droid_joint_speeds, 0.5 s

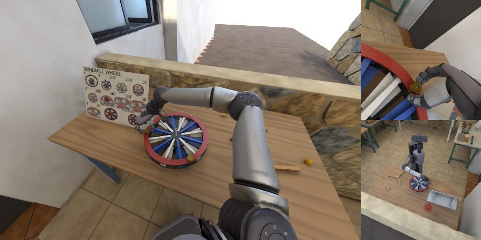R joints 113 40 63 89 -48 -51 -44, 526 -51 90, -1 -2 -100, 24 97 -2, 30, tips 13 18 104, 20 61 105, 6 61 105, -8 34 55. Torso joints 686. Base. Head -26 46. Camera 124 -37 540, 63 -30 -72, -43 -90 0

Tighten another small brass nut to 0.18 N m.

[-0.31, -0.73, 0.24, -1.19, 0.07, -1.47, -1.86, 0.62, 0.000, 0.000, 0.000, 0.000, 0.000, 0.000, 0.000, 0.000, 0.000, 0.000, 0.000, 0.000, 0.001, 0.000, 0.000, 0.000, 0.00, 0.00]
